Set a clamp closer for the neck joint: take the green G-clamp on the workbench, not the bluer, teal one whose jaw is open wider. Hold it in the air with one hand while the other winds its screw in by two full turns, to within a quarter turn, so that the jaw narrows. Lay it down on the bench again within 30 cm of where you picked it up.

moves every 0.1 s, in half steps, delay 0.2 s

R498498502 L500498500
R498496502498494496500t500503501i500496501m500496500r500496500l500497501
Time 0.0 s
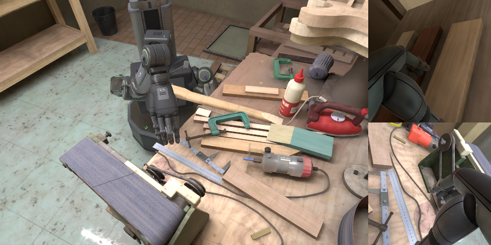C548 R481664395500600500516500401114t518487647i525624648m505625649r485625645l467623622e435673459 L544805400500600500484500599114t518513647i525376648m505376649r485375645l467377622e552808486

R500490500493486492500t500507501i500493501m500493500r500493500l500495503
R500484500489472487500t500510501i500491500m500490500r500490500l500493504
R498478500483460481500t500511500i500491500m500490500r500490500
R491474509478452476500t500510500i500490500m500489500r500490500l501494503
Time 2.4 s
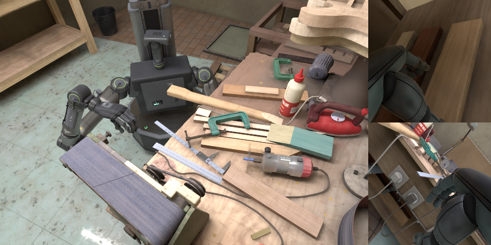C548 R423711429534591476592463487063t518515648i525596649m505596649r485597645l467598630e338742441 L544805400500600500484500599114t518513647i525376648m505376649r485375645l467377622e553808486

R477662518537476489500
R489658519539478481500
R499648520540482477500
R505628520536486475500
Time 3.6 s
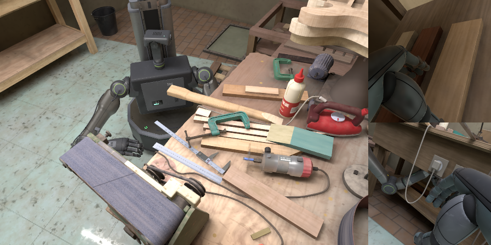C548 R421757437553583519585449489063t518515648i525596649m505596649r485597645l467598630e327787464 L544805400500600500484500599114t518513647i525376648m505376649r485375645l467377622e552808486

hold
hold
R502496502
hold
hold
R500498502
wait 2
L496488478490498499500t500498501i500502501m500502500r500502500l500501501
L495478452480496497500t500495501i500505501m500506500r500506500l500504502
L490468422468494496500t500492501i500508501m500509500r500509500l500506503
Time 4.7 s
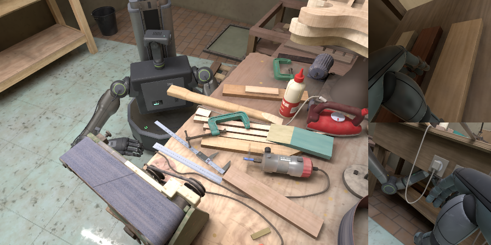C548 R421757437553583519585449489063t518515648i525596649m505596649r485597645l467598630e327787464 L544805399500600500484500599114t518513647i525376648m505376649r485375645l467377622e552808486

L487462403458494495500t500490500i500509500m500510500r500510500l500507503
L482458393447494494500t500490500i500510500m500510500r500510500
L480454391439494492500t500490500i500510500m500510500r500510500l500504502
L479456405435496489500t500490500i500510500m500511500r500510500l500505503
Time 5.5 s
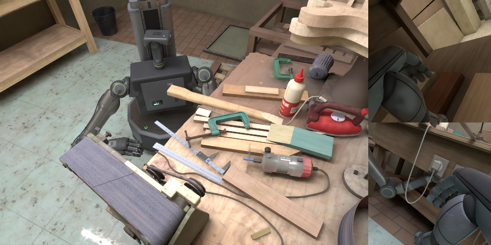C548 R421757437553583519585449489063t518515648i525596649m505596649r485597645l467598630e327787464 L539793369507587451482549585071t518489648i525400650m505400649r485400645l467394630e540812485

L506472588438512497500t499500500i500502500m500502500l499499499
L517478627446516500500t499500500i500501500m500501500l499499499
L523484651456520501500t500503500i501500500m500501500l500503500
L520494661468526504500i500501500m500501500l500505500
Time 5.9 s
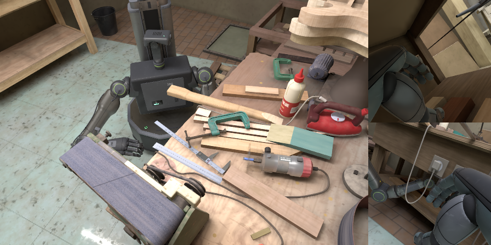C548 R421757437553583519585449489063t518515648i525596649m505596649r485597645l467598630e327787464 L538786375507565424488576564059t518482648i525405649m505404649r485404645l467398630e540825502

L510504666478530506500i500501500
L498516663488532507500
L486526659495532508500
L475536656501534510500
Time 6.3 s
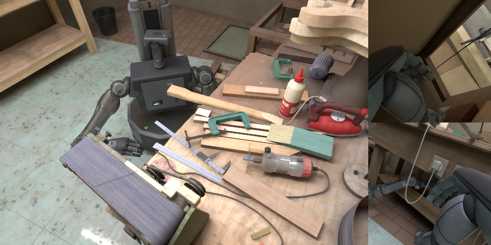C548 R421757437553583519585449489063t518515648i525596649m505596649r485597645l467598630e327787464 L540785399495551414494586551060t518483648i525405649m505405649r485404645l467403630e552834527

L467542653507534514500
L463548651511532517500
L463552647513530519500
L464558645518528521500
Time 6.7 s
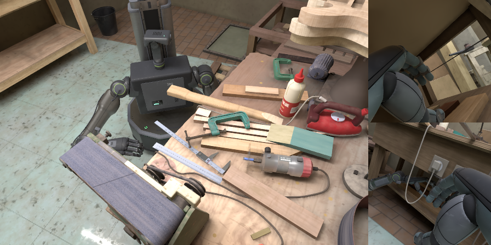C548 R421757437553583519585449489063t518515648i525596649m505596649r485597645l467598630e327787464 L536791424477550417498585552060t518483648i525405649m505405649r485404645l467403630e561836553

L466560645520526523500
L474566642526524524500
L480572642530520524500
L492578637534516524500
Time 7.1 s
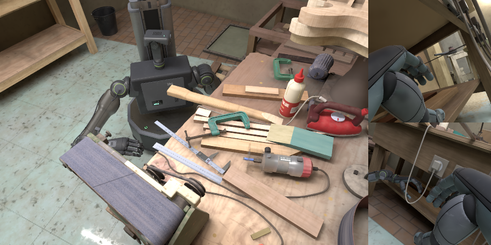C548 R421757437553583519585449489063t518515648i525596649m505596649r485597645l467598630e328787464 L529800448460554426497580560060t518483648i525405649m505405649r485404645l467403630e564833579

L500586634536512521500
L509590630539508517500
L515594627541506513500
L519594627543504509500
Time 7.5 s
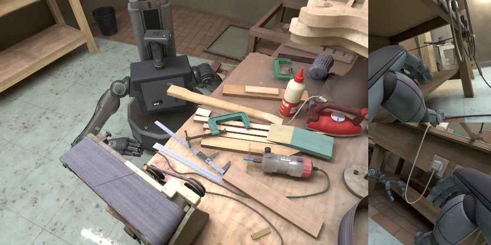C548 R421757437553583519585449489063t518515648i525596649m505596649r485597645l467598630e328787464 L528814470448560439493567573060t518483648i525405649m505405649r485404645l467403630e567824604

L519592627542502505500
L519588629544502501500
L518584631544502497500
L516578633544504495500
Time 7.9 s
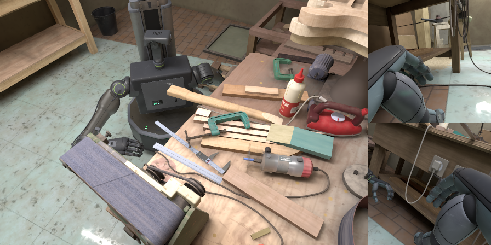C548 R421757437553583519585449489063t518515648i525596649m505596649r485597645l467598630e328787464 L530829491444570455491548587060t518483648i525405649m505405649r485404645l467403630e570810623

L514574635542504493500
L512566639541506491500
L508560642541506491500
L507552646541508491500
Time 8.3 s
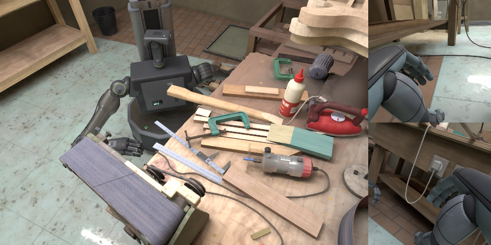C548 R421757437553583519585449489063t518515648i525596649m505596649r485597645l467598630e328787464 L533843514446580474493527596060t518483648i525405649m505405649r485404645l467403630e572795637

L505546646541508491500
L504536638539510491500
L503528624535510491500
L501518602530508494500
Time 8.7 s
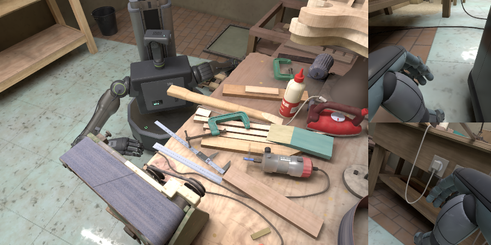C548 R421757437552583519585449489063t518515648i525596649m505596649r485597645l467598630e328788464 L534852538449586495497504600060t518483648i525405649m505405649r485404645l467403630e572779647

L502512580522506494500
L500506550514504497500
L500502526
hold
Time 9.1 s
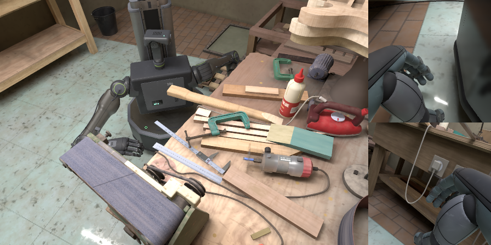C548 R421757437552583519585449489063t518515648i525596649m505596649r485597645l467598630e328788464 L535855555452587510501489599060t518483648i525405649m505405649r485404645l467403630e572770652

hold
hold
hold
R500496500 L500496500
R500490500e502490500 L500490500e502492498
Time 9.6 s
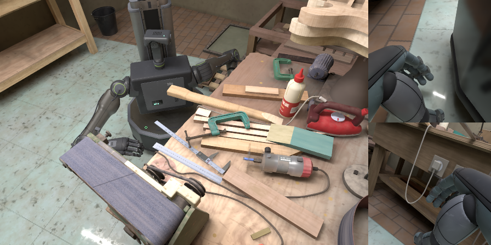C548 R421757437552583519585449489063t518515648i525596649m505596649r485597645l467598630e328788464 L535856558453587512502487599060t518483648i525405649m505405649r485404645l467403630e572769652

R500480500e500482500 L500482500e500484500
R500472502e500472500 L500472500e498476500
R500464502e500464500 L500466500e498468500
R498456502e500458500 L500456500e500458500
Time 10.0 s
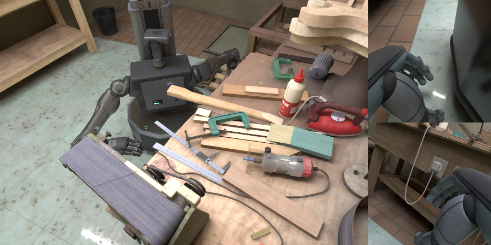C548 R421755437552583519585449489063t518515648i525596649m505596649r485597645l467598630e328785463 L535853557453587513502487599060t518483648i525405649m505405649r485404645l467403630e572767652

R498448500e500450498 L500448500e502450498
R498440500e500442496 L500440500e508440497
R500436500e502440494 L500436500e512436497
R500440502e502444496 L500440500e508440497
